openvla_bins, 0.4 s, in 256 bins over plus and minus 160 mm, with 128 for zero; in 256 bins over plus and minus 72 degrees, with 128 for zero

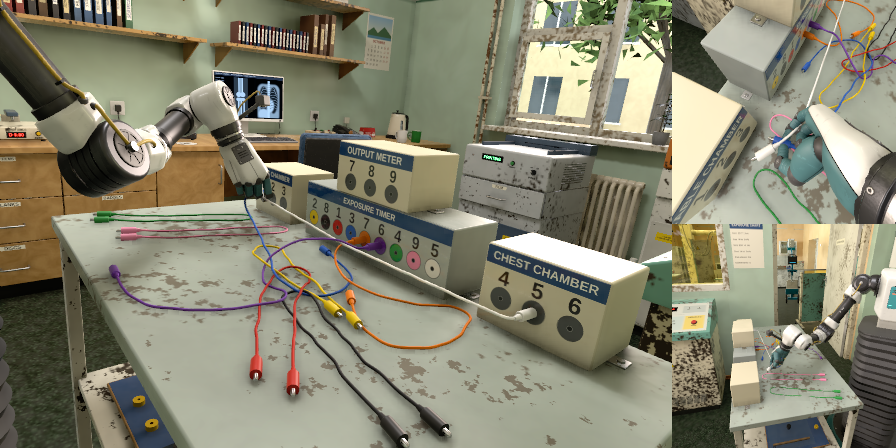R -174 -64 1041, 0 66 75, 60 60 -52, 0, tips 18 38 106, 18 60 109, 6 46 63, -10 43 56, -22 42 51. Base. Camera 1109, 8 -96 -27

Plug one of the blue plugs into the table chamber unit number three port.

141 152 156 128 132 132 0 128 128 128 128 128 128 128 128 128 128 128 128 128 128 128 128 128 128
